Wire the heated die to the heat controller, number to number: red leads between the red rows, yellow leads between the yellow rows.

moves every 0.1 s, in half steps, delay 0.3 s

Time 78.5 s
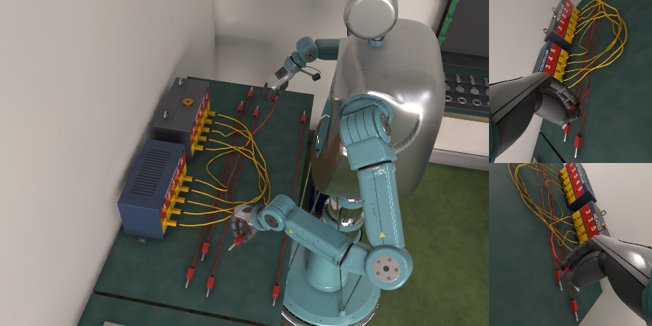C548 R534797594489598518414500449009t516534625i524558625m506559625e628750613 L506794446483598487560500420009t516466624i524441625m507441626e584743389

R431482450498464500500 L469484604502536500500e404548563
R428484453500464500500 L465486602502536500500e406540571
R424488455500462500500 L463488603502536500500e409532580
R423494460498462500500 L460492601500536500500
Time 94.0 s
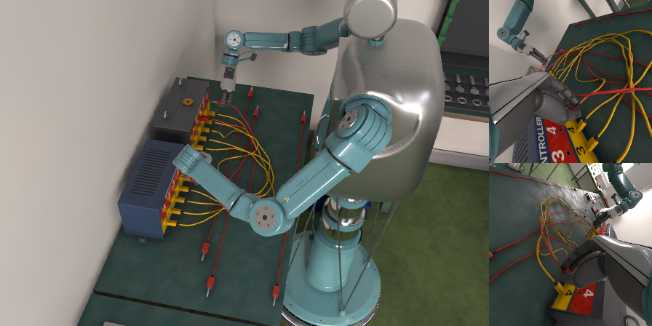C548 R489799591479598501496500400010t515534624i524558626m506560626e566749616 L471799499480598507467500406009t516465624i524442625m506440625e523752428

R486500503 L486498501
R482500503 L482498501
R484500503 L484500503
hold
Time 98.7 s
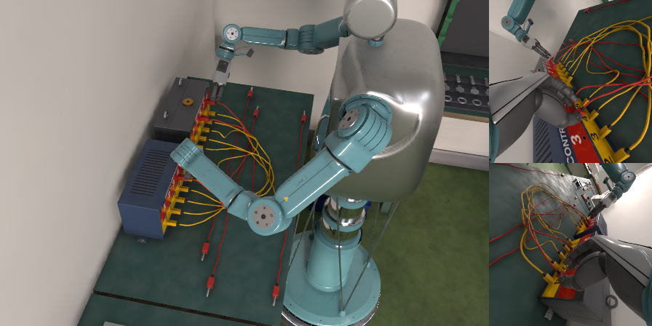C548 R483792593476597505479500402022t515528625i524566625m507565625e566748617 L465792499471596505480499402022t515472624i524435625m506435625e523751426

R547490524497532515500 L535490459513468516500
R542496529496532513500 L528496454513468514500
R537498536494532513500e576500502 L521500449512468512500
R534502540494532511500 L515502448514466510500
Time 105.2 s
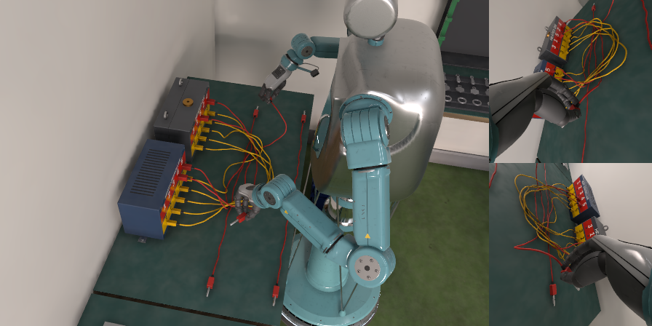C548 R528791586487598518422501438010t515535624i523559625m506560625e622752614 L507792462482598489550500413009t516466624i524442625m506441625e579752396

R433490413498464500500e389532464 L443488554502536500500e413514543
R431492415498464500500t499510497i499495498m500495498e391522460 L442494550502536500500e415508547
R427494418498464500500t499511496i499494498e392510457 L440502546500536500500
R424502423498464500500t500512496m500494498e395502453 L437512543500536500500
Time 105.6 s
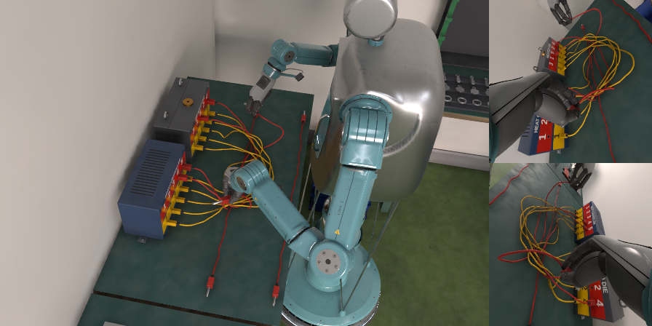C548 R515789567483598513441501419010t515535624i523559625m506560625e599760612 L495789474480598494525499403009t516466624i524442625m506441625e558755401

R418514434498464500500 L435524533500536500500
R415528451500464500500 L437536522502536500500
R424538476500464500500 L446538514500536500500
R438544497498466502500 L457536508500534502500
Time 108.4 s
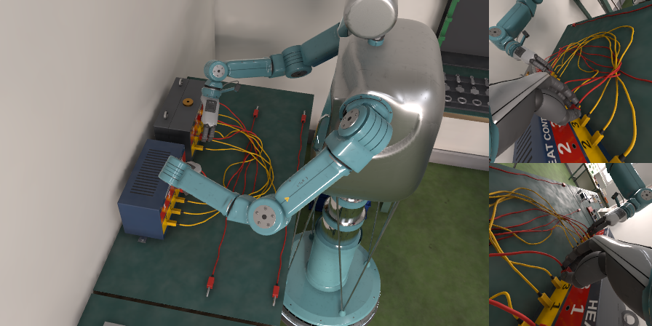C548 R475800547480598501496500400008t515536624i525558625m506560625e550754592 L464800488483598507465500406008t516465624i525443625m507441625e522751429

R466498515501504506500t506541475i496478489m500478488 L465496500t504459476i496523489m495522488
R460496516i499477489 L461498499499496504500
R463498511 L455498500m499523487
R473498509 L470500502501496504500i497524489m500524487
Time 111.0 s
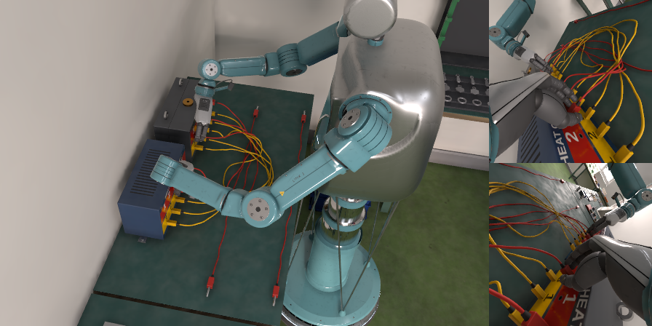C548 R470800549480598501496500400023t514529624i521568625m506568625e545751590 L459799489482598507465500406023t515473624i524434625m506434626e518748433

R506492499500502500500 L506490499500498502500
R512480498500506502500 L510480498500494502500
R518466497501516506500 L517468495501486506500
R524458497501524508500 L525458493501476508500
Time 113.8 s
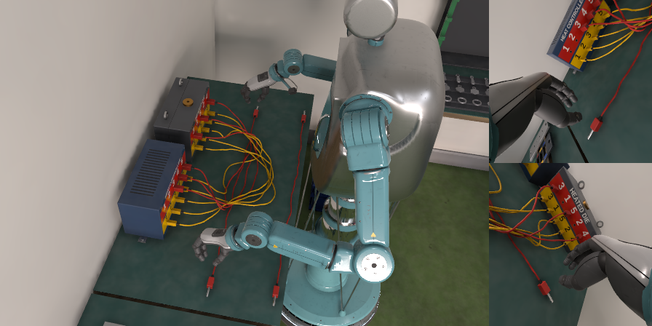C548 R516802598490597523401492494022t515528625i524565625m507566625e616767592 L484802427483597484590508456022t515472624i524435625m506435626e582759404

R501512504499514494500 L499512496499484496500
hold
hold
hold
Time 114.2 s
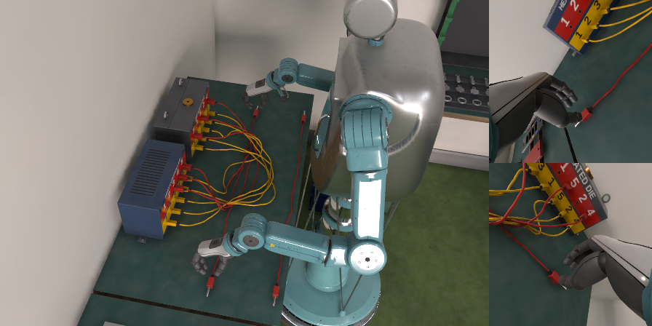C548 R518810600502598521401499517022t515528625i524565625m507566625e612771583 L484810424495598480598501478022t515472624i524435625m506435626e581765413

hold
R500512500 L500514500500500498500
R500528500 L500528502
R498536498 L500536502
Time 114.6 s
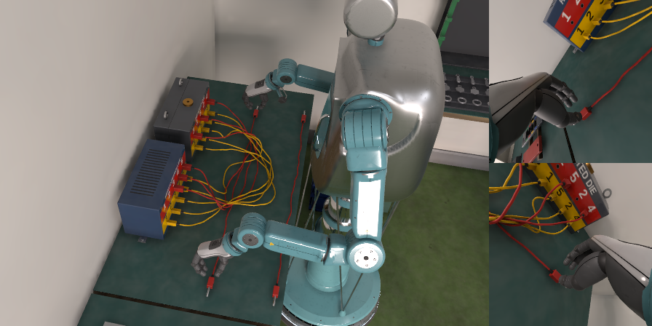C548 R518811600504598521402500519022t515528625i524565625m507566625e611771582 L484811424496598480598500480022t515472624i524435625m506435626e581766414

R498538498 L500536500498498500500
R500532500500500502500 L500530500
R502522500 L500520502
R502510500 L500510500
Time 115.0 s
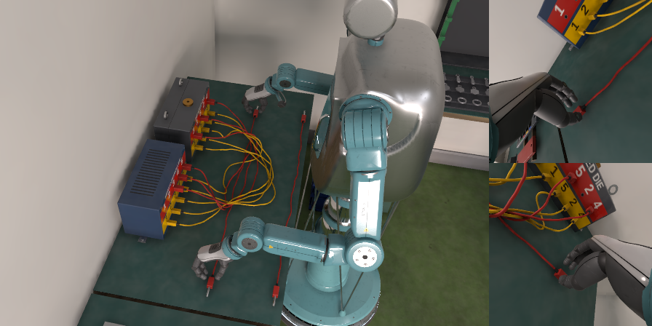C548 R518817600504598521402500519022t515528625i524565625m507566625e612771582 L485817424497598480598499481022t515472624i524435625m506435626e580766416

hold
hold
Rt500503500i500498500m500497500 Lt500497500i500502500m500503500
Rt500506500i500496500m500495500 Lt500495500i500504500m500506500
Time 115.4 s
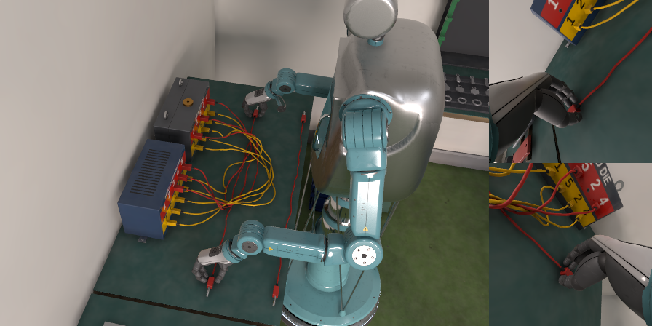C548 R518821600503598521402499519022t515528625i524565625m507566625e612771581 L484821424496598479598500481021t515472624i524435625m506435626e580767417

Ri500495500m500495500 Lt500495500
Rt500506500i500495500m500495500 Lt500495500i500504500m500506500
Rt500501500i500495500m500499500 Lt500501500i500504500m500501499
Rt500502499i500499499m500499499 Lt500501500i500505500
R500502500t501507498i499498499m500497499 Li500505500m500500499
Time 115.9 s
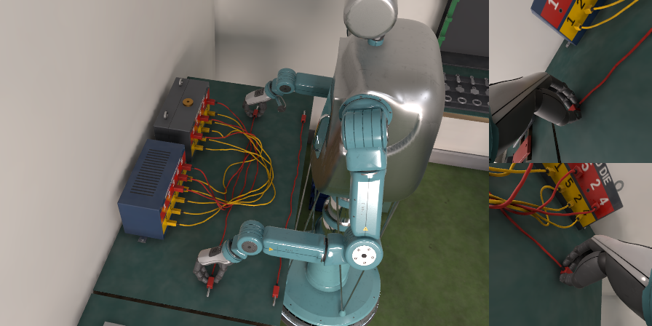C548 R518821600503598521402500519014t515533625i524561625m507561626e612771581 L484820424496598479598500481014t515468625i524438625m506439626e580767417

Rt501513496i499497499m499494498 Li500505500
Rt501515495i499495498m499493497 Lt500494498i499501499m500502499
Ri499494498 Lt501489497i499503498m500504498
Rm500493497 Lt502485496i498505498m500506498
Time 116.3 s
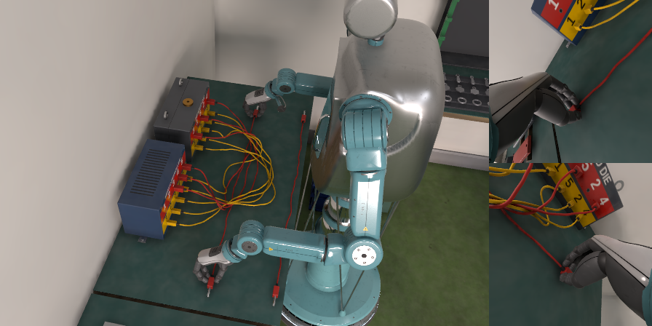C548 R518821600503598521402500519012t515533625i524560625m507561625e612771581 L484820424496598479598500481013t515469625i524442626m506440625e580767417

Li499506498
R500498500 L502500500500502500500t501489497
R506490499500494500500 L508490499500506500500t501488496m499506497
R516478497500488500500 L515476495500512500500t500490497i499505498m499506498
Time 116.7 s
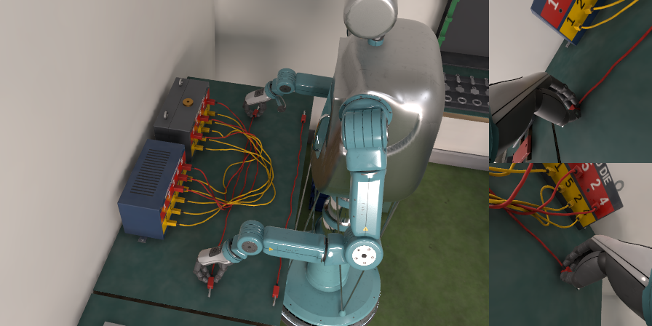C548 R518821600503598521402500519009t515536624i524560625m506560625e612771581 L484820424496598479598500481009t515466624i524442625m507440625e580767417

R528464495500478500500 L529458492500522500500t500492498i499504499m499505498
R535452493500468500500 L541448492500532500500
R545450489500462500500 L556444493500538500500m500505498
R554450486500460500500 L566444496500540500500t500490497i499505498
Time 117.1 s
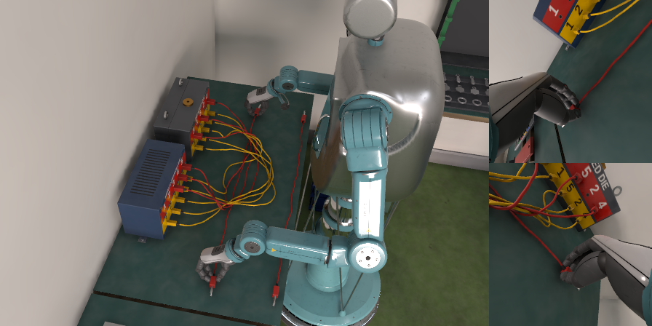C548 R520817600502598521401500512009t516536624i524560625m506560625e614771583 L487817424495598480597500475009t516466624i524442625m506440625e582765414

R560452482500460500500t499511497 L571446501500540500500t500489496i499506497m500506497
R559454479500460498500 L567448512502540500500t500488496e540420443
R545452471500460498500 L543452535502540498500
R522450463500460500500 L515456558500540498500
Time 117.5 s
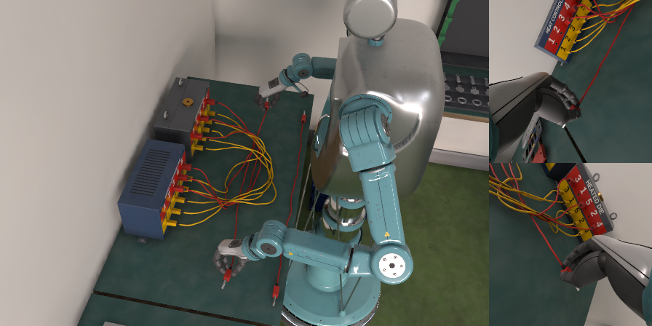C548 R530807597496598521401499485009t516536624i524560625m506560625e625762596 L499805422489598481586500449009t516466624i524442625m506440625e591752399

R485454462500460500500 L490462573500540500500t501488496i498506499m500506498
R454462464500460498500 L472470579500540500500t500490497i499505499m500505498
R437468469500460500500e408504550 L464476578500538500500t501488497
R432476474500462500500 L459478575502538500500t501488496i499506498m500506498
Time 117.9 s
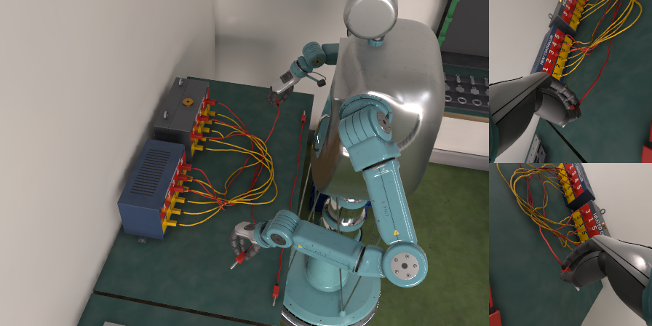C548 R537796590490598519410500456009t516535624i524560625m506560625e633750609 L507795432485598485567499426009t516466624i524442625m506441625e593739389

R430480477498462500500 L457482573502540500500e398512507
R429482479498460500500 L453484572502540500500t501487496i498507498m499507498e403526525
R425486482500460500500 L449488575502540500500e408536540
R423492482500462500500 L449490573502538500500e410538554
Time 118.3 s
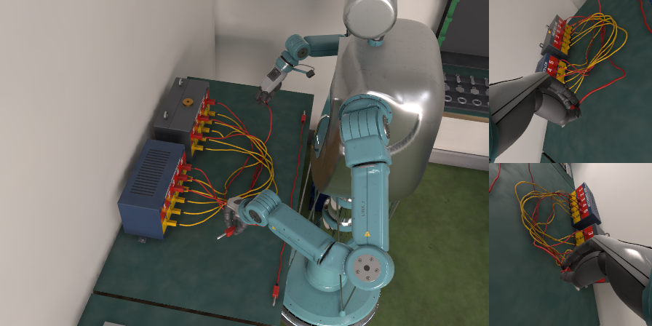C548 R524790583485598516426500432009t516535624i524559625m506560625e615750620 L499790448481598490543499410009t516465624i524442625m507440625e574738385

R424502486498462500500 L444498568500538500500
R425512492498462500500 L439506563500540500500
R428524497500460500500 L435520553502540502500
R433534503500460500500t498512496 L434532539502538502500
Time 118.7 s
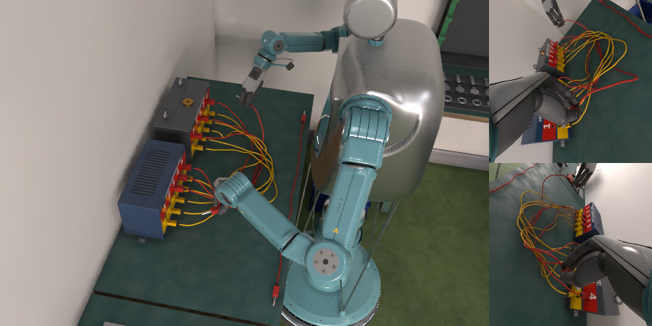C548 R508788579482598511449501414009t516535624i524559625m506560625e594751622 L488788464480598496516499401009t516466624i524442626m506441626e553745393

R446538506500462502500 L439538524500538500500
R457536508500464502500 L450538514500538500500
R469528508500470502500 L463530507500530502500
R479518506500480500500 L476520503500520502500
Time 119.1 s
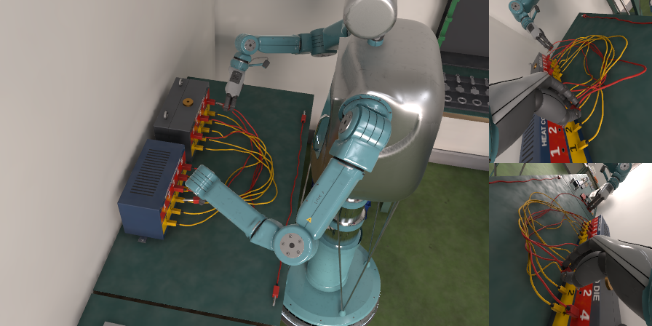C548 R493794579480598505477500403009t515535624i524559625m506560625e575752618 L474794475480598502486499401009t516466624i524442626m506441626e537750407

R491508504500490500500 L490510500
L496504499t500490497i499505498m500505497
hold
Lm500505498
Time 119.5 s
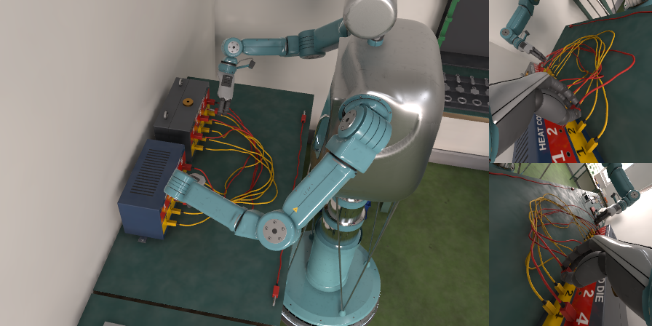C548 R487799580479598501496500400009t515535624i524559625m506560625e565751613 L467799476481598507467500406009t516466624i524442626m506441626e527750417

hold
hold
R498500502502498498500 L498498500500504500500
R495502505499496496500 L496498501500506498500
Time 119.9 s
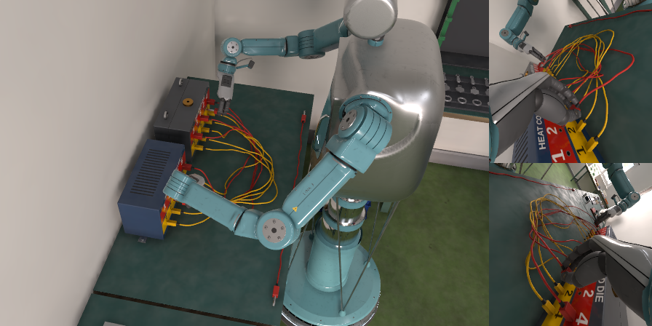C548 R487799580479598501496500400009t515535624i524559625m506560625e564751613 L467799476480598506467500406009t515466624i524442625m506440625e527750417

R491502504499496496500 L490500502500506498500
R485500505 L486500503
R482500503500500498500 L485500505
R482500503 L482500503
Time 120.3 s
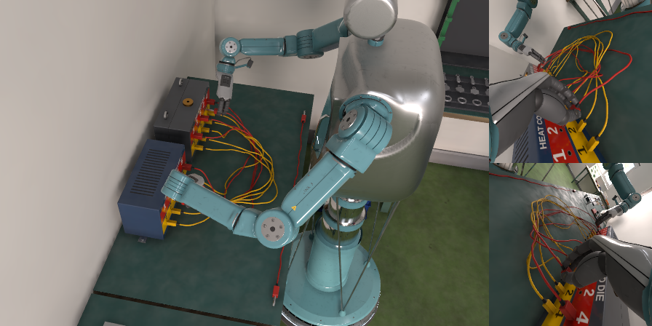C548 R486800580481598500498500400009t515535624i524559625m506560625e563750612 L467799476481598507464500407009t515466624i524442625m506440626e526749418

R488500502
hold
R500498500
hold
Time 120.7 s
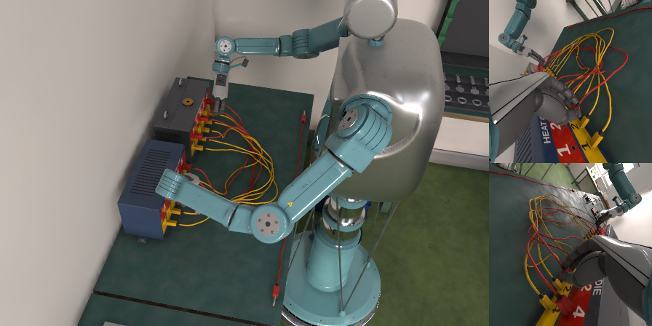C548 R483800581482598500498500400009t515535624i524559625m506560625e558749611 L463799477481598507464500407009t515466624i524442625m506441626e523748421

hold
Rt499516494i499492497m500490495 Lt501487496i499507498m500507497
R498500500t502529487i497486495m499484492 L498500500t502477492i498512496m500512495
R490500502t504541476i496479490m498477487 L490500502t504468485i497517493m499516492
R480500504t507542475m498478488 L482498503t504467485
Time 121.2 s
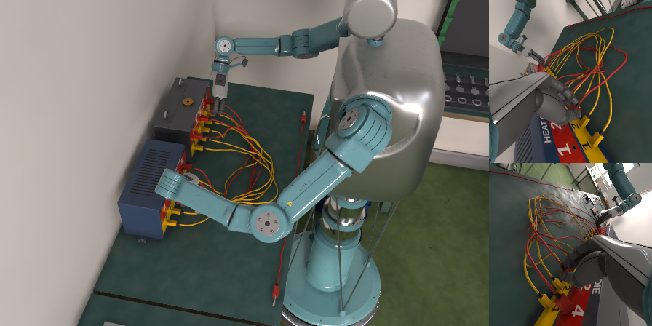C548 R483800581482598500498500400009t515535624i524559625m506560625e558749610 L463799477481598507464500407009t515466624i524442625m506441626e523748421

R475498507i496479490 L476498503m499516492
R472498512501502504500t506541475 L469498500500498502500t503464481i496519491m500518490
R472500512t505542474m497477487 L467500500501498504500t504460478i495521490m499521489
R472498512501502504500t502543474i488480491m497476487 L467498500t504456474i493523489m496523487
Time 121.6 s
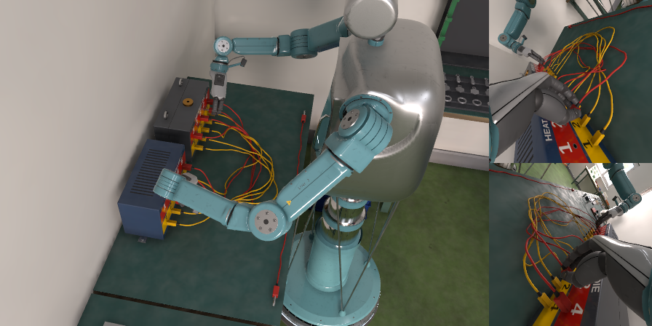C548 R481800581482598500499500400007t516537624i524559625m507560625e556748609 L462799477482598507463500407007t517465624i524443626m505441625e521748423

R468498512 L465498500
R466500513503502504500 L464500503i492525488m495525486
L470500502
hold
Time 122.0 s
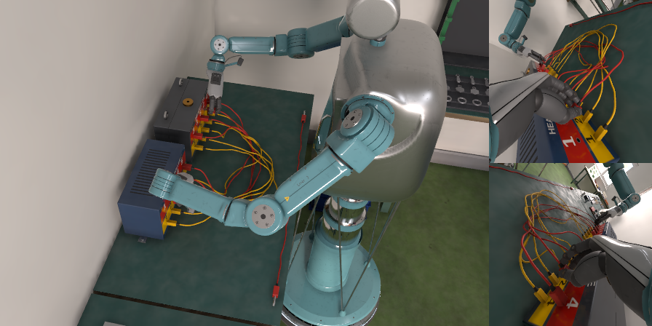C548 R478799582482598500498499400007t521538624i532558625m507560625e553747608 L459799477482598507463500407007t520463624i527442626m509440626e519746426

R489500506 L485500499
R495502505500500500500 L490500500
R500502502 L494500499500498502500
R502502500 L498500500500498500500
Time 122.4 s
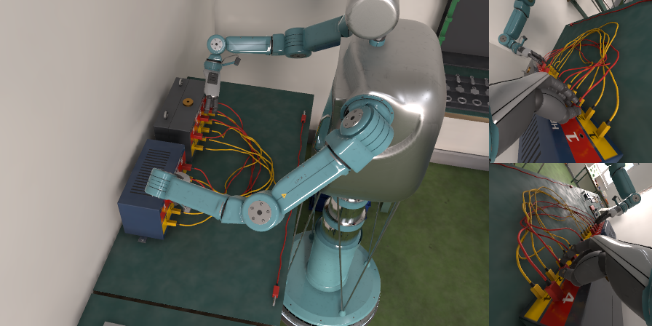C548 R476799583481598500498500400006t522539623i532560625m505561626e551746607 L457799478482598507463500407007t518462624i525441626m508439626e517746428

R502502500 L498500500
L498500500
hold
hold
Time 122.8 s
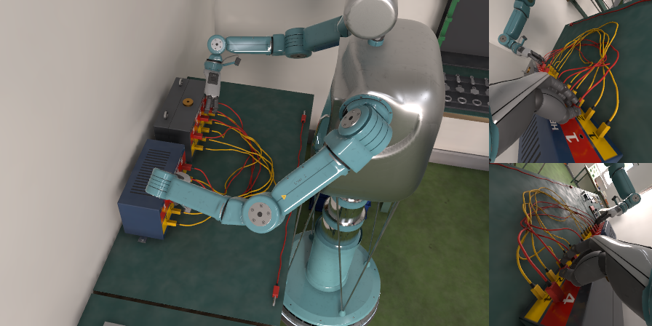C548 R476799583481598500498500400006t521538624i531559625m505561626e552746607 L457799478482598507463500407007t517462624i524441626m508440626e518746427

hold
Rt502541476
Rt499531485i490483493m500482491
Rt496507497i492497498m501496497
Rt495490500i494508500m502507499
R498500502500500500500t496487500i497509499m503508499
Rt497485501i498508500m502507500
